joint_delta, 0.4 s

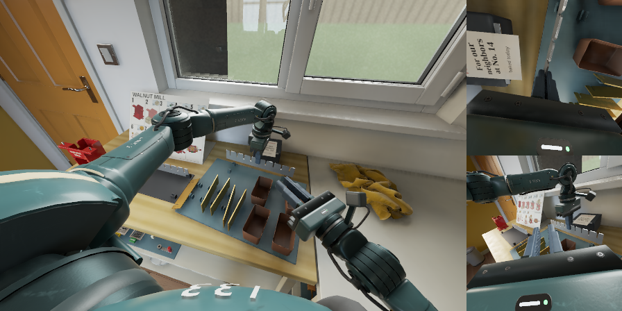R joints 29 29 -58 123 -163 22 -155, 409 81 1006, 49 87 -1, 87 -49 -1, 16. L joints 81 27 -86 55 -97 85 -55, 604 226 879, 0 0 -100, -99 -12 0, 2. Torso joints 387. Base. Head 31 39. Camera 103 44 1326, 67 40 -63, 51 -86 0

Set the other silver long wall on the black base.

R500499500500499501500500 L550596519627523567533498 E499500
